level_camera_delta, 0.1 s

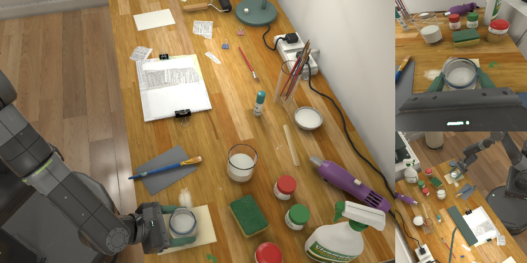R -32 843 299, 81 53 26, 30 0 -95, 71. Camera 871, 0 82 57, 100 0 0

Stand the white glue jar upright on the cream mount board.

R500500500500500500490
